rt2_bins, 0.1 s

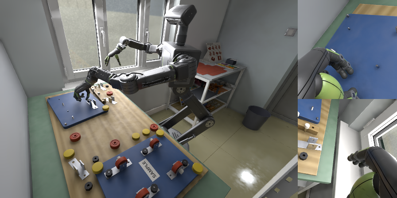R 481 -338 175, -1 0 -100, 99 16 -1, 96, tips 15 -12 123, 21 106 124, 4 106 125, -13 107 122, -28 104 102. L 656 45 49, 0 0 -100, -99 -14 0, 25, tips 15 -29 123, 24 -69 125, 7 -69 125, -10 -40 66, -21 -40 59. Base. Camera 364 882 565, -16 -84 -52, -99 14 8

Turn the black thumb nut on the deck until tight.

0 128 128 128 128 128 128 0 128 128 128 128 128 128 128 128 128 128 128 128 128 128 128 120 128 128 128 128 128 182 128 129 128 128 128 128 128 128 128 128 128 128 128 128 128 128 128 128
